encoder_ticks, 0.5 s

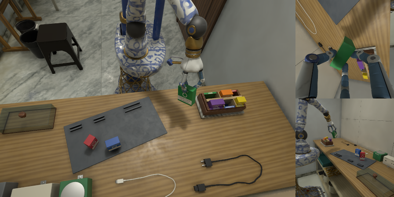R joints 6 5 38 113 -18 43 -85, 471 200 1032, 40 6 -92, -57 79 -20, 37, tips 0 -32 147, 21 13 145, -20 13 145. Torso joints 483. Base. Camera 837 -75 1610, -49 12 -87, 13 99 6
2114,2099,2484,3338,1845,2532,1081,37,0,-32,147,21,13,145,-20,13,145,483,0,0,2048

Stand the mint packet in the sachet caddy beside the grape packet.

2009,2241,2537,3185,1768,2694,999,22,0,-24,144,18,10,143,-16,9,143,483,0,0,2048
